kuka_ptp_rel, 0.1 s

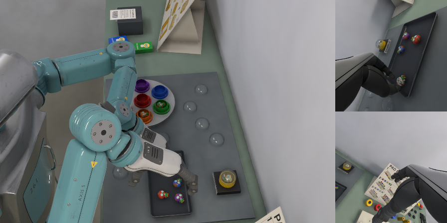R joints 127 27 -56 83 73 -115 48, 542 -172 1230, 0 0 -100, 100 0 0, 96, tips 15 -12 123, 21 106 124, 4 106 125. L joints 97 36 -83 127 48 -98 65, 498 129 906, 7 26 -96, -97 26 0, 8, tips 15 -30 125, 16 -63 125, 6 -44 75. Torso joints 197. Base. Camera 581 -563 1896, -5 66 -75, 100 7 0

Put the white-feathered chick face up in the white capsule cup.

R: PTP_REL {A1 -0.05, A2 0.09, A3 0.03, A4 0.07, A5 0.02, A6 0.02, A7 -0.01}
L: PTP_REL {A1 0.09, A2 -0.85, A3 -0.21, A4 -0.49, A5 -0.12, A6 -0.54, A7 0.15}
L: GRIP(8.5)
